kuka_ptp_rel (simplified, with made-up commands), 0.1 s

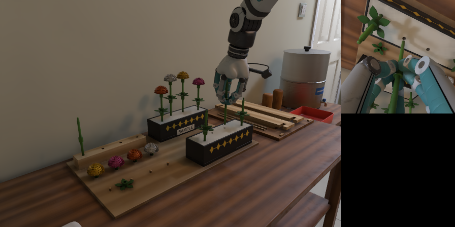R joints 35 30 103 2 33 -77, 554 -332 182, 21 -12 -97, 75 66 8, 8, tips 0 -11 146, 12 -4 146, 7 10 147, -7 9 147, -11 -3 146. Torso joints 702. Base. Camera 278 477 441, 49 -80 -34, -86 -51 -2

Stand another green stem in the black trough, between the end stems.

PTP_REL {A1 0.00, A2 0.53, A3 -0.01, A4 0.05, A5 -0.51, A6 -0.06}
GRIP(0.0)
